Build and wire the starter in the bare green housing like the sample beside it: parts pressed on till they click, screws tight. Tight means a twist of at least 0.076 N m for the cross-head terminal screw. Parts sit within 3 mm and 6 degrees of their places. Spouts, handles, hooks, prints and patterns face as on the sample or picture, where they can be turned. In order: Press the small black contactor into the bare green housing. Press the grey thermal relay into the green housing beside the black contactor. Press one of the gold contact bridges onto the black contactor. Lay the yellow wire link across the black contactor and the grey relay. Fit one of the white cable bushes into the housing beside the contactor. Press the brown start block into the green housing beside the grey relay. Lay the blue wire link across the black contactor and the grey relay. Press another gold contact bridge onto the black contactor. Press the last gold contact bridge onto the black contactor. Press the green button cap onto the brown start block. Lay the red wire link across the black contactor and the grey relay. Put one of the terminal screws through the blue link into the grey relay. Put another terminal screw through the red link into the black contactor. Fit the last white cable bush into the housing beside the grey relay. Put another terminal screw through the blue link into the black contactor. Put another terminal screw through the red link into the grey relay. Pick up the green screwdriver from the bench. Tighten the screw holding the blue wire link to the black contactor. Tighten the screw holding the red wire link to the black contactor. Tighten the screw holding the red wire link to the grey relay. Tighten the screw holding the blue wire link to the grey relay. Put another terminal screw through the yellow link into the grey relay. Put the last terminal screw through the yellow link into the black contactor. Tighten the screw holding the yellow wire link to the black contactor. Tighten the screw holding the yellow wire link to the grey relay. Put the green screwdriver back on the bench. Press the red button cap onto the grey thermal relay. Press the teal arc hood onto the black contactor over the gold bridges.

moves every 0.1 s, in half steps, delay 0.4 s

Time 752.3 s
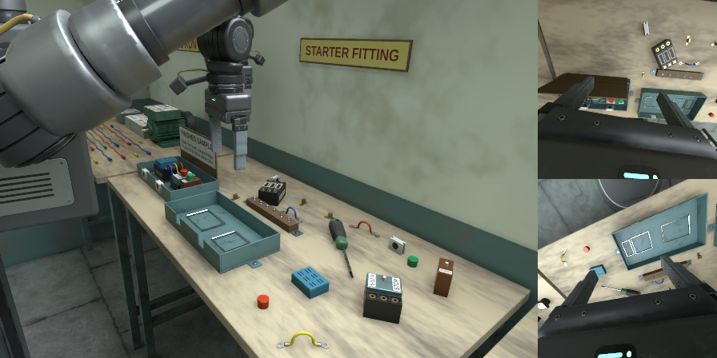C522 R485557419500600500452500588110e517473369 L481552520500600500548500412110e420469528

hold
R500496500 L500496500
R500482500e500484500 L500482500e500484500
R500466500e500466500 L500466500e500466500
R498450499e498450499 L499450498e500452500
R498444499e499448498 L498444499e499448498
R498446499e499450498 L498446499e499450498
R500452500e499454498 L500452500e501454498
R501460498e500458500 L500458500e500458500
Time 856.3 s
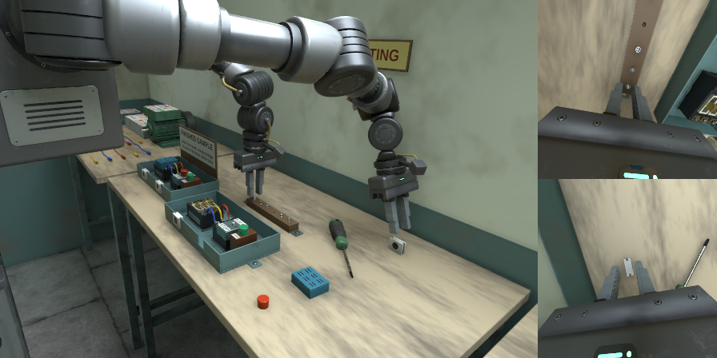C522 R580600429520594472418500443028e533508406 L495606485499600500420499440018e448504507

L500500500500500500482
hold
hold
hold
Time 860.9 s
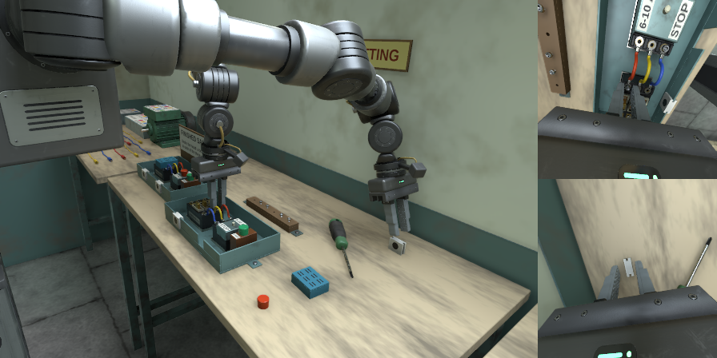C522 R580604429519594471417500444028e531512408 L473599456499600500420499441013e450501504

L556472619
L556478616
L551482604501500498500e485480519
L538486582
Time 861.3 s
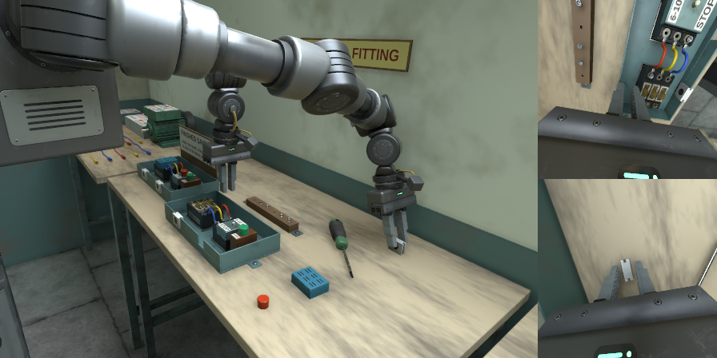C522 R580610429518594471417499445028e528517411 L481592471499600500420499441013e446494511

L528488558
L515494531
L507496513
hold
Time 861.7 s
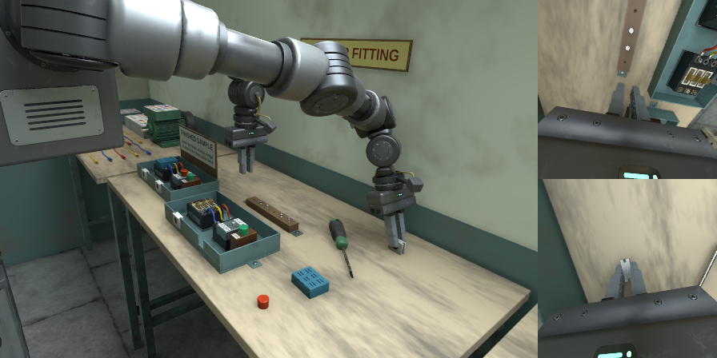C522 R580610429518594471416499445012e528518411 L491589492500600500419500441013e443490516

hold
hold
R500492500
R496482500
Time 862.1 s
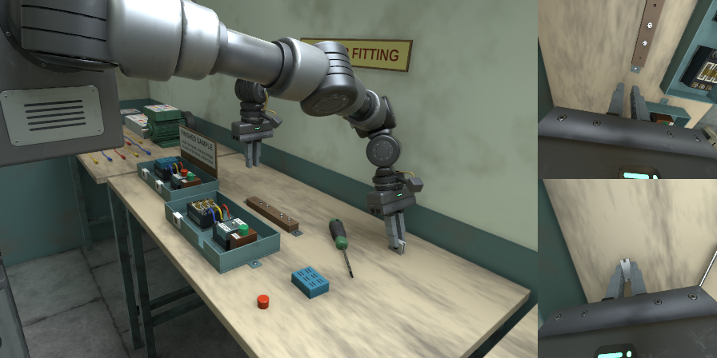C522 R580610429518594471416499445012e528518411 L493588496500600500419500441013e442490516

R479472498
R457468495
R428464495500498500500
R404462494e530436453
R384466492e519434469
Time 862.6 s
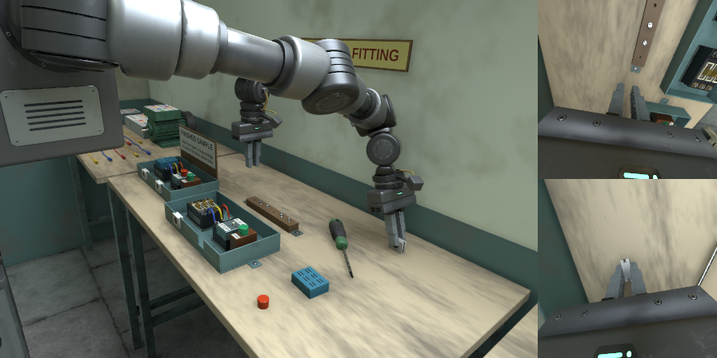C522 R579608429519594471416500445012e531514408 L493588496500600500419500441013e442490516

R370470489499498502500e510436490
R364476491e499446506
R363478490e490448522
R365476489e486456531
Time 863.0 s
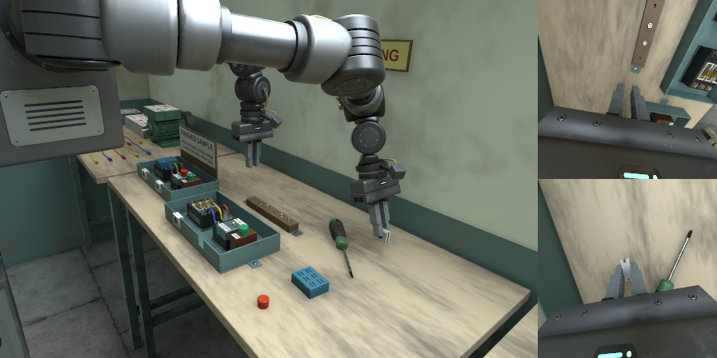C522 R564601428520594472417501444012e537502399 L493588496500600500419500441013e442490516

R363476488498498504500e477460542
R361476489e469472554
R361478489e456468569
R364476491e448470576
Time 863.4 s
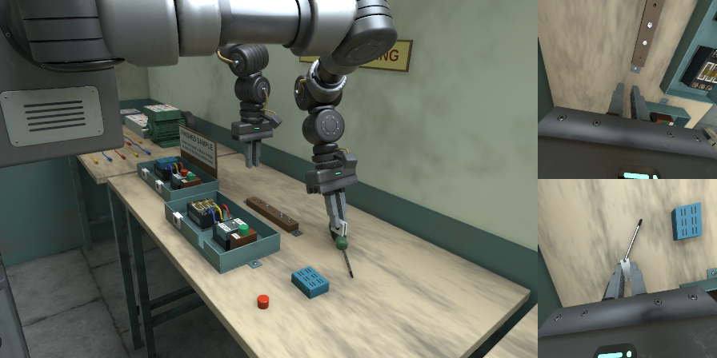C522 R538596427520594472418501443012e536492401 L493588496500600500420500441013e442490516

R365476489499498502500
R364476491e433486582
R367478490e415476591
R373484491497498501500e408480591
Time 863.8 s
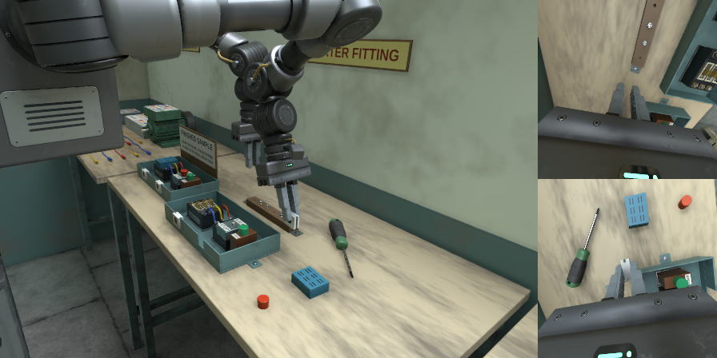C522 R512591424520594473418500442012e529485413 L493588496500600500419500441013e442490516

R385494490e415504577
R410512495
R441528496
R468540496
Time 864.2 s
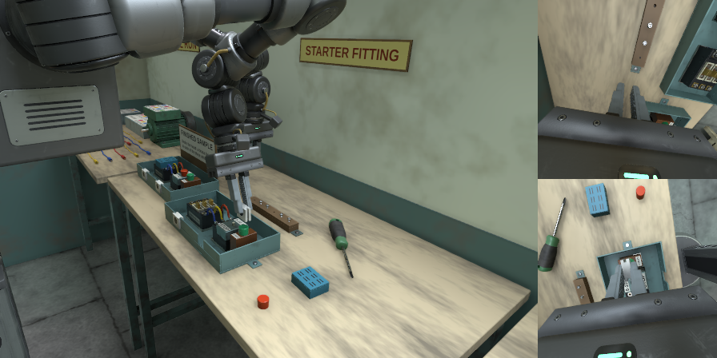C522 R486586422520594473419500441012e514482430 L493588496500600500419500441013e442490516

R488544498
R496536500
R498524499
R500512500
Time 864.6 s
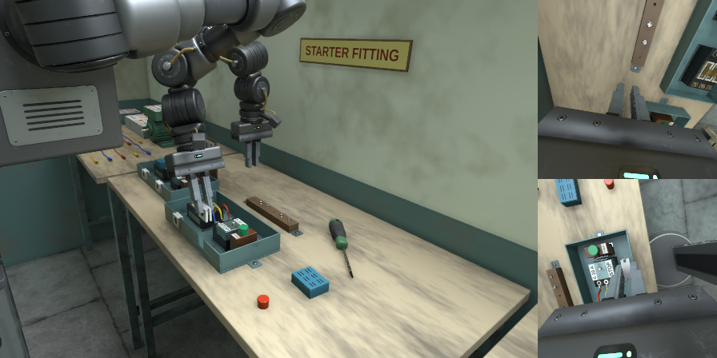C522 R470589421520594472420499441012e503488439 L493588496500600500419500441013e442490516

R500504500
hold
hold
R500504500
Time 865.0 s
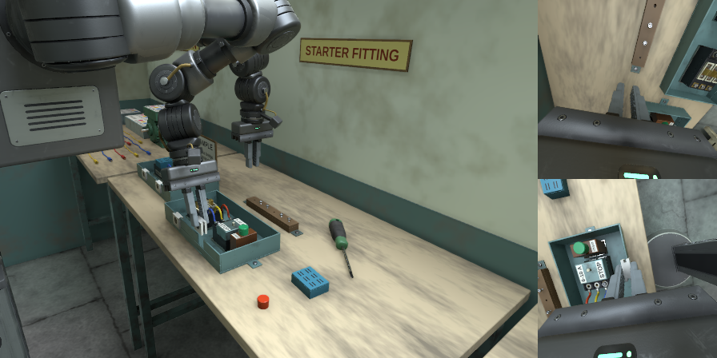C522 R469596421520594472420499441012e503494440 L493588496500600500419500441013e442490516

R500508500
R500516500
R500520500
R500522500
R500520500
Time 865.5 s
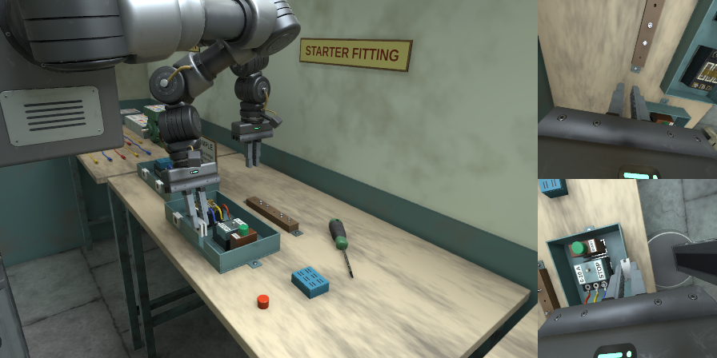C522 R469597421520594472420499441012e503495440 L493588496500600500419500441013e442490516

R500516500
R500516500
R500514500
R500512500502500501500
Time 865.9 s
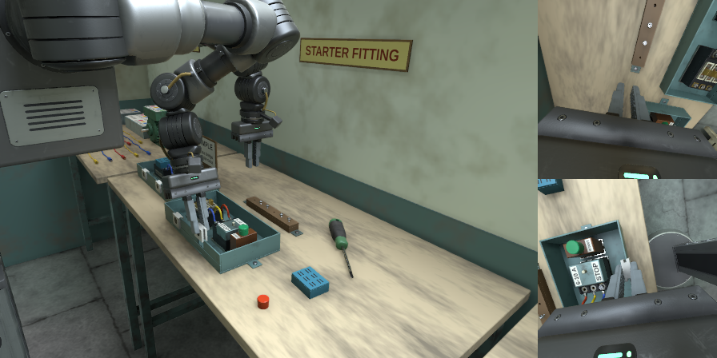C522 R469600421520594472420499441012e503498440 L493588496500600500419500441013e442490516

hold
hold
R500512500
R500516500
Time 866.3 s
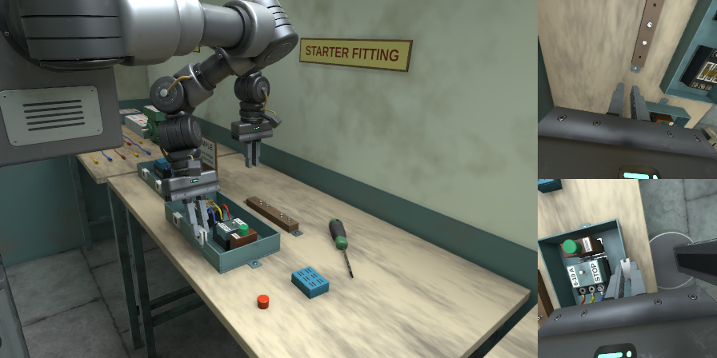C522 R469601421520594472420499441012e503499440 L493588496500600500419500441013e442490516

R500524500
R500528500
R500530500
R500530500
R500526500
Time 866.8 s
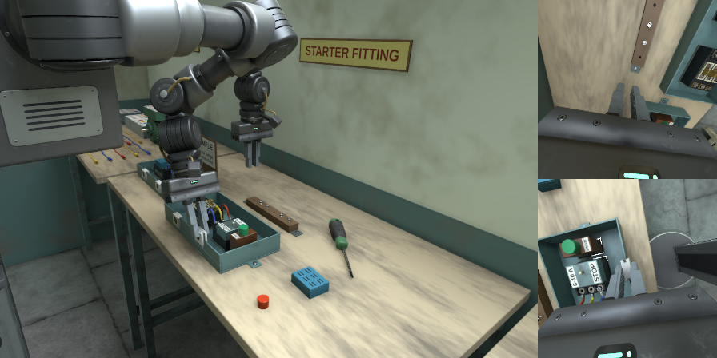C522 R469602421520594472420499440012e502500440 L493588496500600500419500441013e442490516

R500522500
hold
hold
R500518500
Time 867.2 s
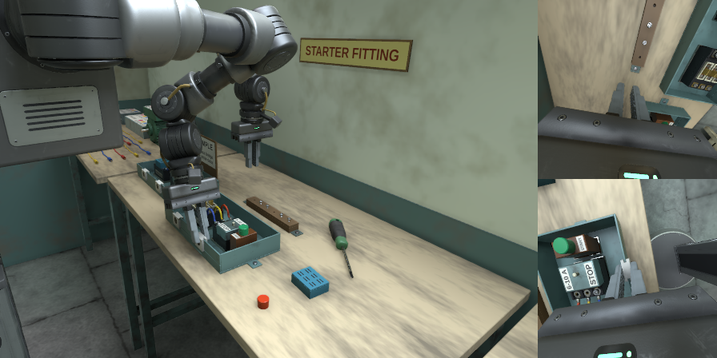C522 R469606421520594472420499440012e502503440 L493588496500600500419500441013e442490516

R500512500
R500506500
R500502500
hold
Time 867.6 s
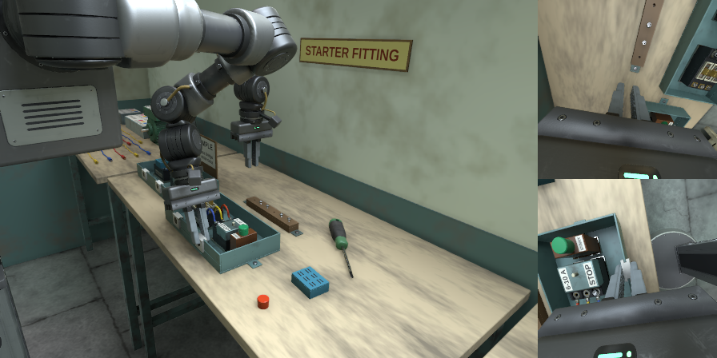C522 R469606421520594472420500440012e502503440 L493588496500600500419500441013e442490516

hold
R500500500500500500514
Re496496503
hold
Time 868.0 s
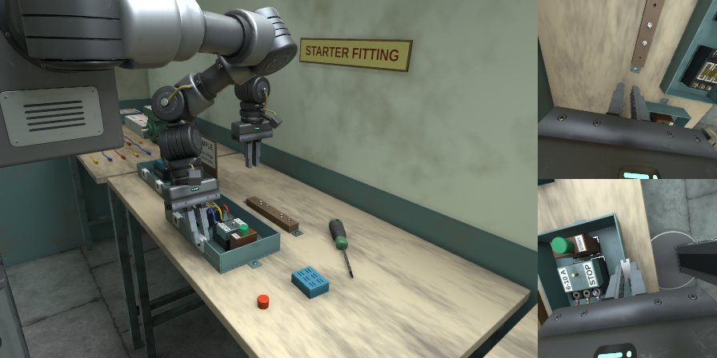C522 R469606421520594472420499440012e502503440 L493588496500600500419500441013e442490516

hold
L499502497500500500505
R500492500 L504508488
R502482501 L510518473500498500500
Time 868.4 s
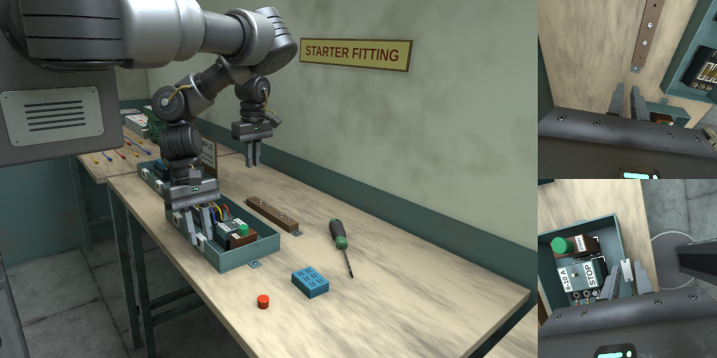C522 R469606421520594472420499440026e502503440 L493588496500600500419500441013e442490516

R508468498502500501500 L519534451
R515458492504500502500 L523548435
R534452487508500506500 L527554428
R555454477511500508500 L525554436
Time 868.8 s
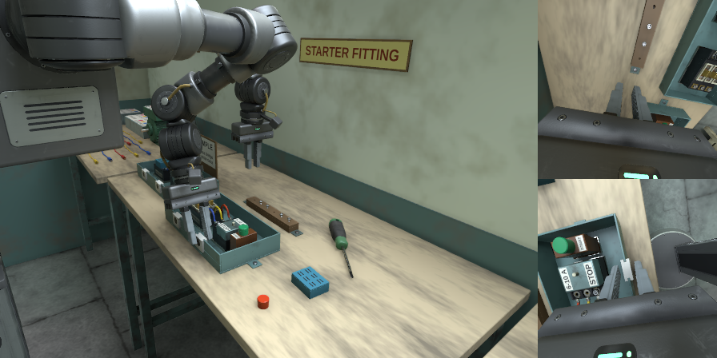C522 R469604422520594472420499440026e502501440 L494589494500600500420500440018e444491515

R581462468516500513500 L518542458
R600472463519500515500e624456358 L511528476
R613478459521500516500e631460316 L505512491
R611480458521500516500e616474288
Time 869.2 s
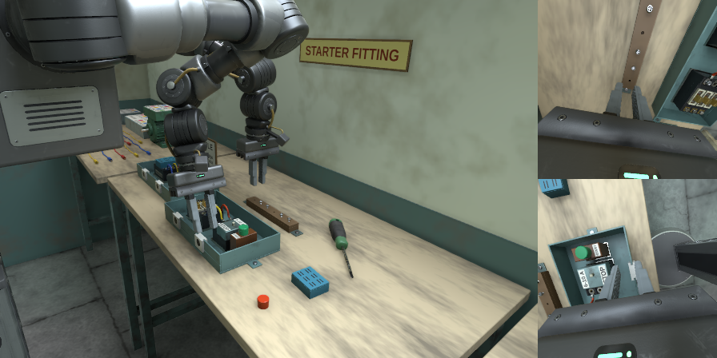C522 R475595419517596477420500440026e511492433 L499599482500600500420500440018e450500504

R598482462520500513500e592500282
R584486466518500512500e561512299
R560492478513500509500e529518357
R539494487509500505500e514512407
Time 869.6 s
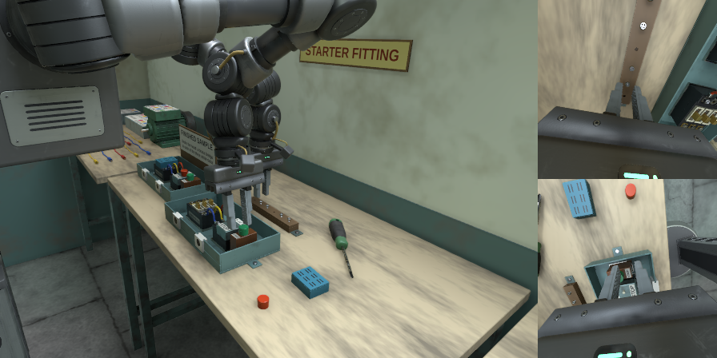C522 R496590412507599490420499440026e536484400 L500603479500600500420500440018e452503501

R516496495e505510457
Re501506485
hold
hold
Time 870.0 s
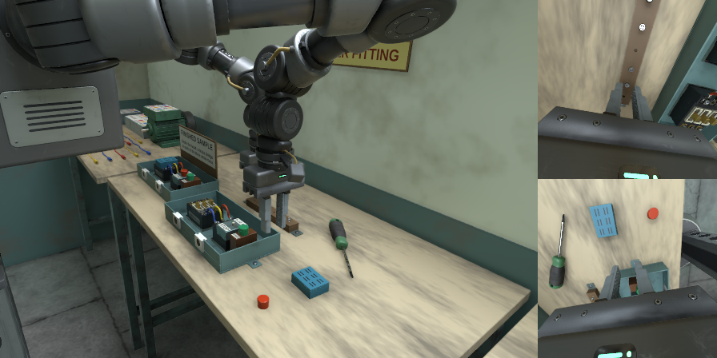C522 R509588406500600500420500440026e544487369 L500603478500600500420500440018e451503501

hold
L498508499
R500500500 L497514501
L497522501500502500500
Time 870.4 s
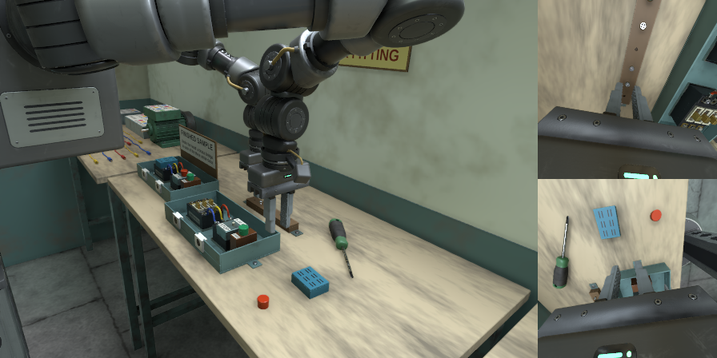C522 R510588406500600501420500440026e544488367 L500603479500600500420500440018e451503501

L499522502e501510494
L500518500e502504492
L500510500e503504495
hold
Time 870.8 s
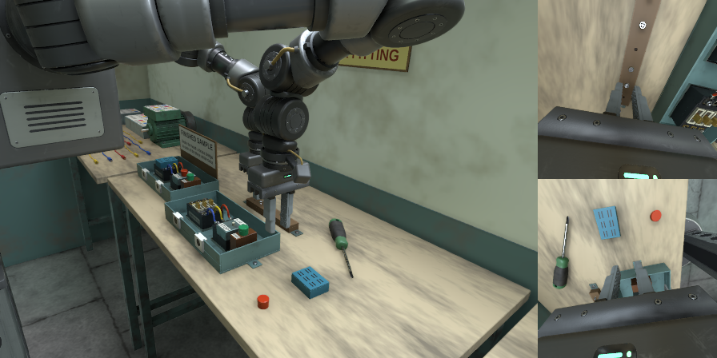C522 R510588406500600500420500440026e544488367 L500605479500600500420500440018e451505501

L500502500
hold
L500500500500500500482
hold
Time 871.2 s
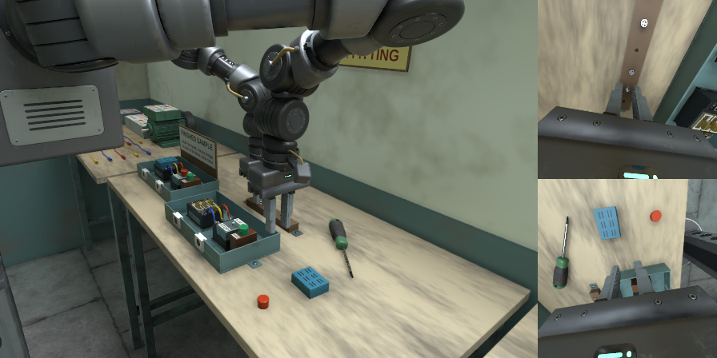C522 R510588406500600500420500440026e545488367 L500608478500600500419500441018e452506499

hold
hold
hold
hold
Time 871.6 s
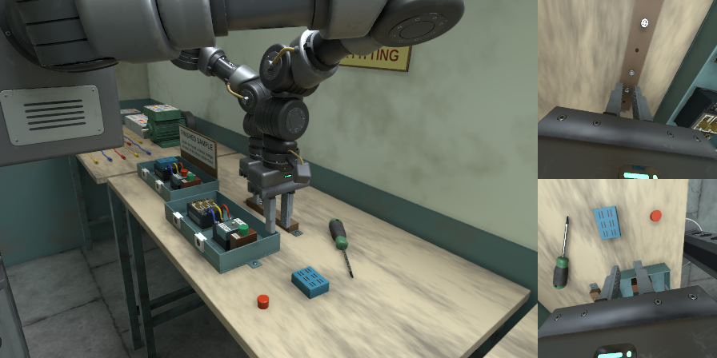C522 R510588406500600500420500440026e544488367 L500608479500600500420500441008e452506499

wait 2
L498492499
L498484499
L496470498
L492460494
L479452484
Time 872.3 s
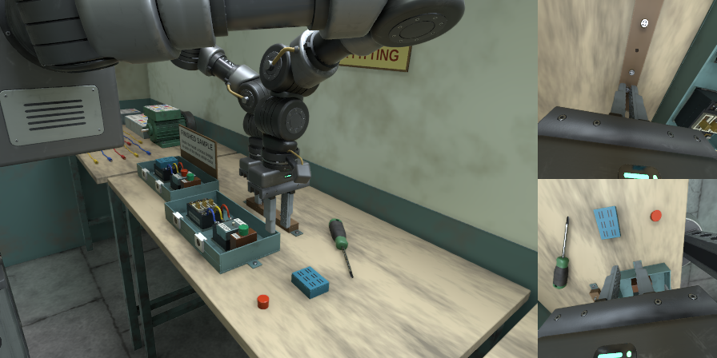C522 R510588406500600500420500440026e544488367 L500608478500600500420500441007e452506500

L461452468
L437460448
L417470430e492478519
L404476417e498484508
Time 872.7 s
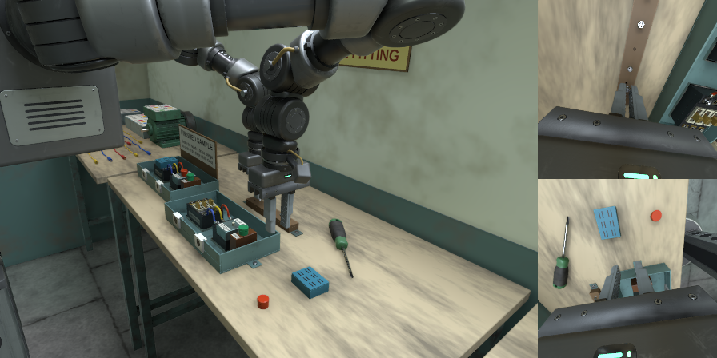C522 R510588406500600500420500440026e545488367 L499601478500600500420500441007e451501502

L401482415e503492495
L410492422e508506486
L422506433e509514480
L446518453e512522477
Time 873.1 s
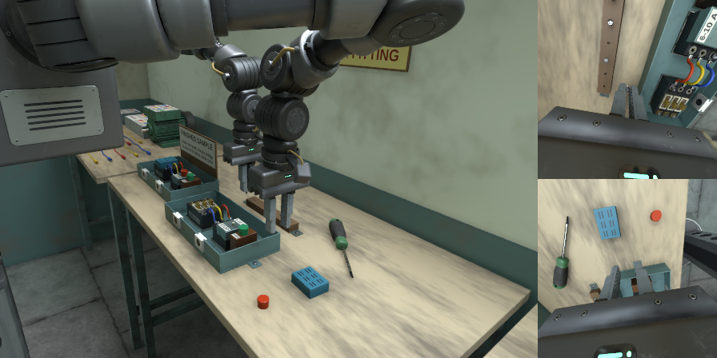C522 R510588406500600500420500440026e544488367 L486594467501600501420501441007e449496506

L464524469e510522481
L483524486
L493520496
L500510500
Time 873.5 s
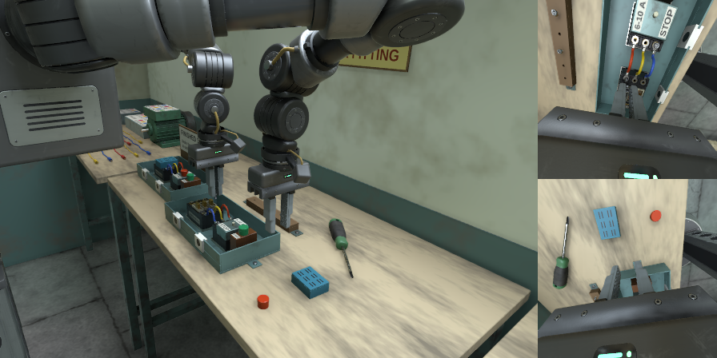C522 R510588406500600500420500440026e544488367 L469593452500600500420500441007e451498502

L500506500
hold
hold
hold
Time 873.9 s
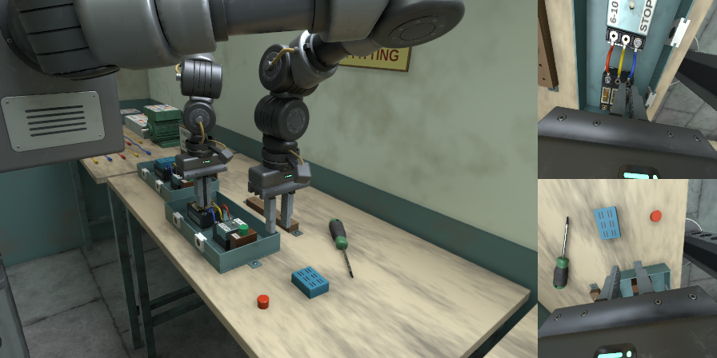C522 R510588406500600500420500440026e544488366 L466597450500600500420500441007e452501501

L497502501
L497506501
L497514501
L500516500
L500514500
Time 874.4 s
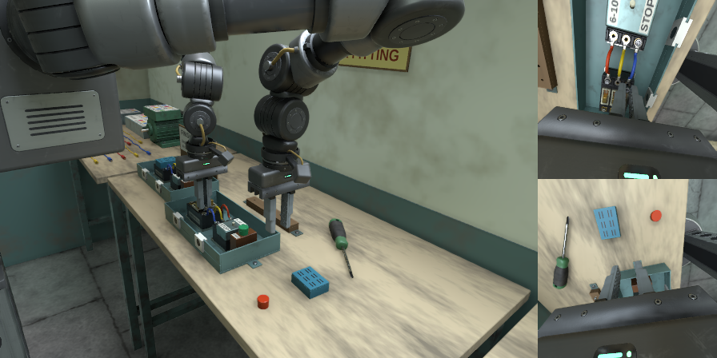C522 R510588406500600500420500440026e544488366 L466598449500600500420500441007e452502501

L500510500
L500508500
hold
hold
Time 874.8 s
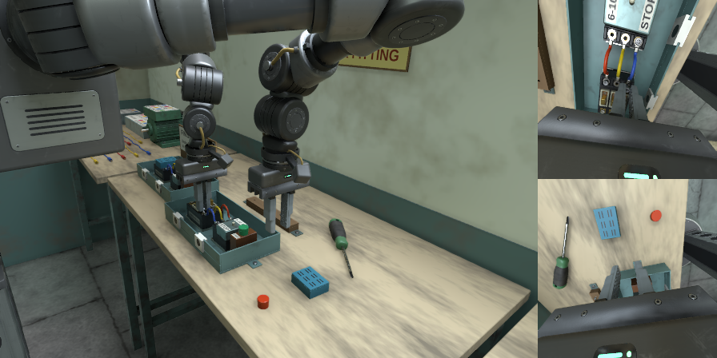C522 R510588406500600500420500440026e544488366 L465600450500600500420500441007e452504501

hold
L497498501500500500510
L497498501500500500505
hold
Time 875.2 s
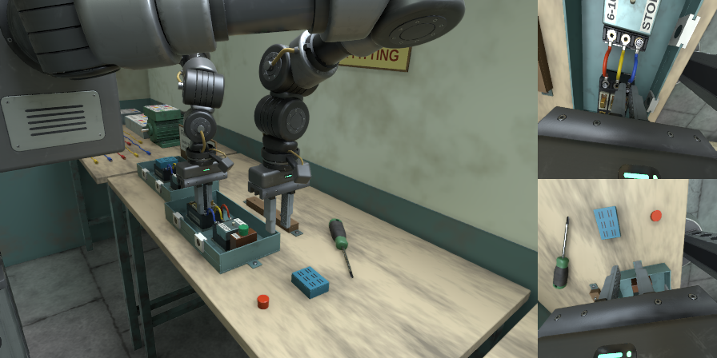C522 R510588406500600500420500440026e544488366 L466602450500600500420500441007e452505501

hold
L500496500
L500488500
R502502505500500500492 L499476502
R500504516 L494464506
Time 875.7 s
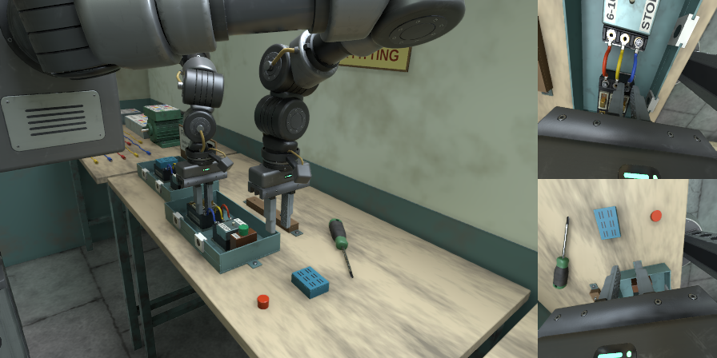C522 R510588406500600500420500440026e544488366 L465601450500600500420500441012e451504501

R501508537 L485458519
R504512561 L473456538
R505518589 L456462560
R507522610497502501500 L443474581
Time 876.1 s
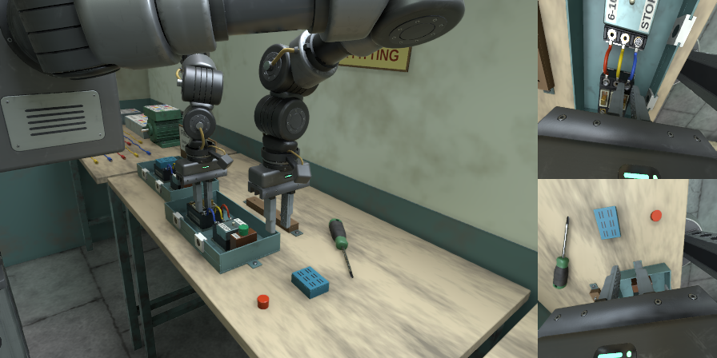C522 R510588407500600500420500440026e544488368 L465598450500600500420500441012e451501502

R506526624 L431484595e436478590
R506526628500500500500 L425492601e424482595
R506528624 L427494593e420484589
R507528617 L438494578
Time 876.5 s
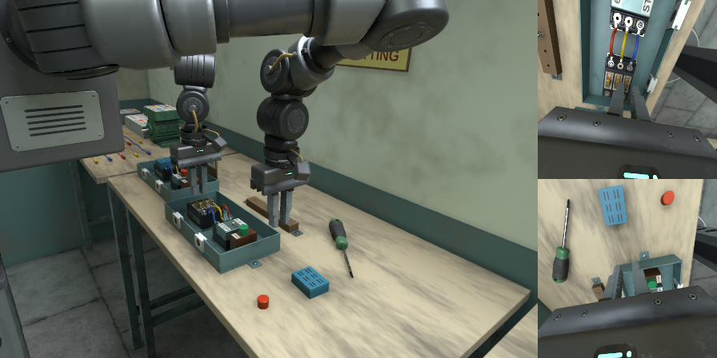C522 R511591420500600500420500440018e542491382 L459590458500600500420500441012e445495513

R507530601 L454496559500500500500
R505528580 L469498540
R505524555e475518546 L482498525
R504518531e483510527
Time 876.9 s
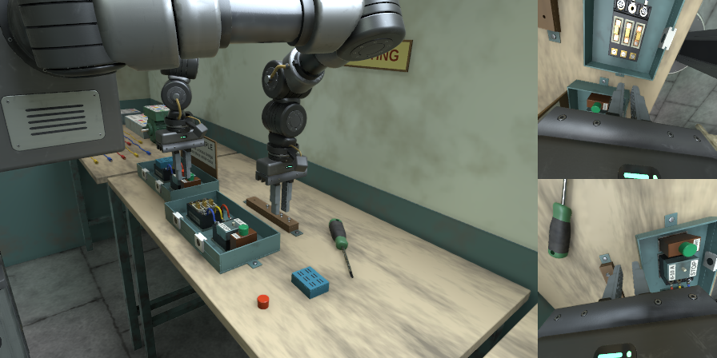C522 R512596445499600499420499440018e536496402 L445588477500600500420500441012e429492530

R503512511
R501504503
hold
hold
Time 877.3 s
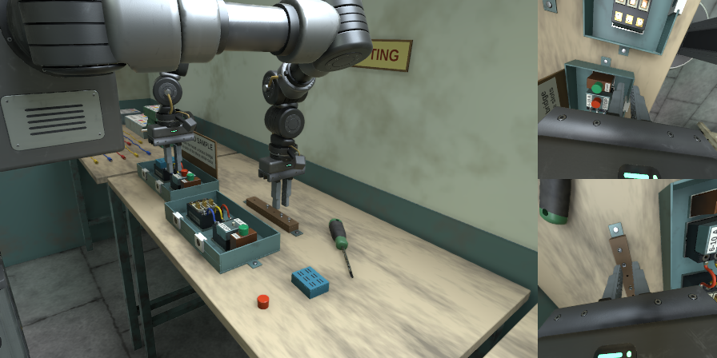C522 R513602460499600499420499440018e530499412 L439588485500600500420500441012e423492536

hold
R498506499
R498512499
R500520500501500498500
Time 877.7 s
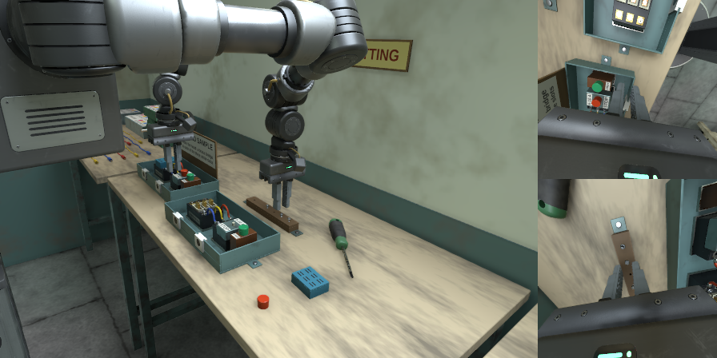C522 R514603460500600500420499440018e530500412 L439588484500600500420500441012e423492536

R502522501
R500518500
R500512500
L498500499
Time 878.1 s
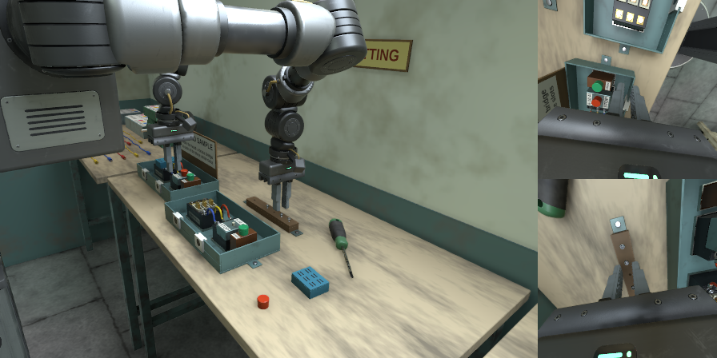C522 R513604461500600500420500440018e530501413 L439588484500600500420500441012e423492536

hold
hold
R498498499500500500482
hold
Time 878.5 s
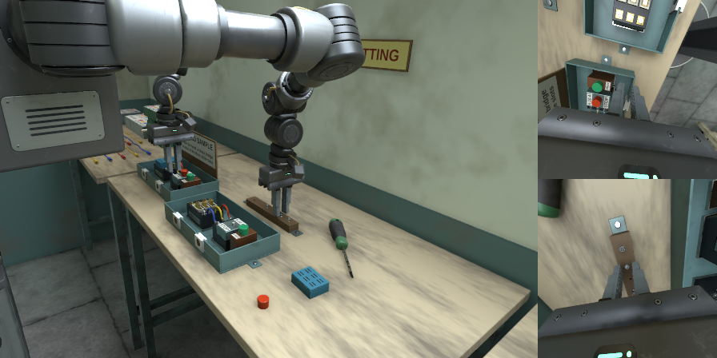C522 R514608461500600500420500440018e530504413 L439588484500600500420500441012e423492536

R500500500
hold
hold
hold
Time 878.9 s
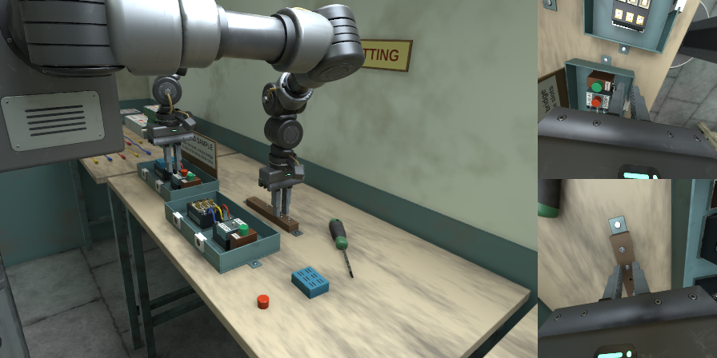C522 R513607461500600500420500440008e530503413 L439588484500600500420500441012e423492536

R500492500
R500484500
R500468500
R499456497
R494446494
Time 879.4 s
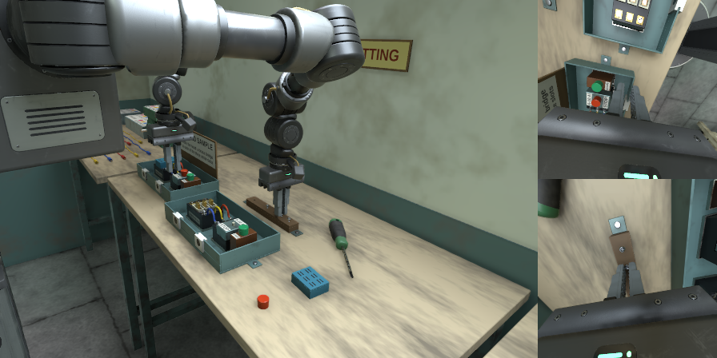C522 R513607461500600500420500440008e530503413 L439588484500600500420500441012e423492536

R483442489
R463450476
R440460463e506468489
R416476446e498482499
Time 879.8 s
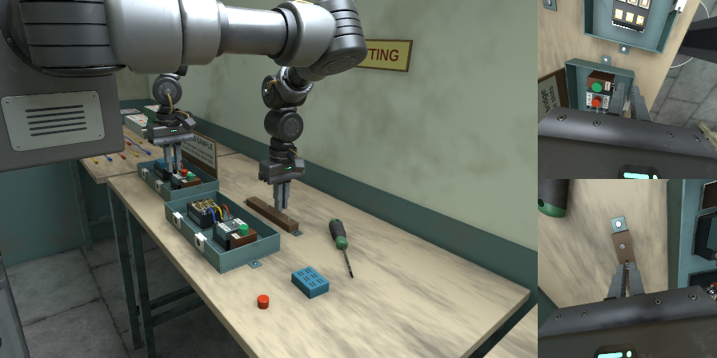C522 R513601460501600500420501440008e531498411 L439588484500600500420500441012e423492536

R402490438e497496505
R403504436e492508514
R417514447
R438526460
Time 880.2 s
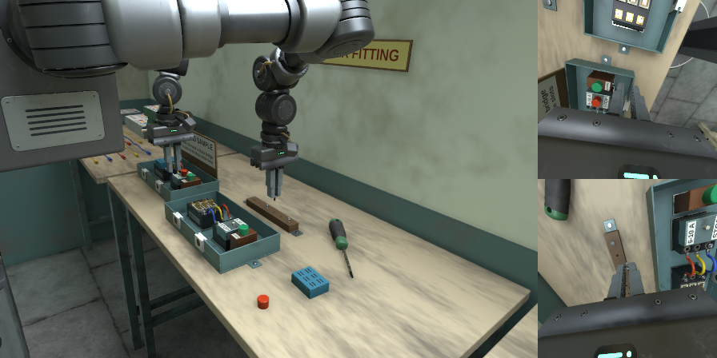C522 R505591455501600501420501440008e532492409 L439588484500600500420500441012e423492536

R461530475
R482526488
R493520496
R500512500
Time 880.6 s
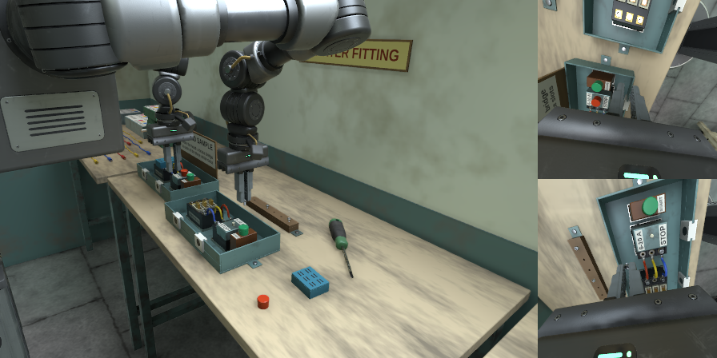C522 R487593443501600500420501440008e529495413 L439588484500600500420500441012e423492536

hold
R500500500
hold
hold
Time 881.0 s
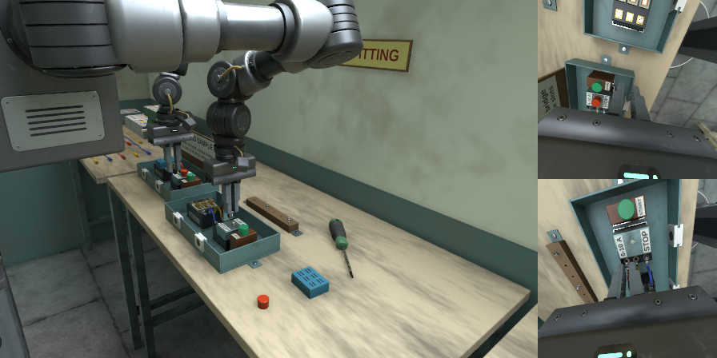C522 R483597441500600500420500440008e529499414 L439588484500600500420500441012e423492536

R500504500
R500508500
R499512502
R499514502
R500514500
R501512498
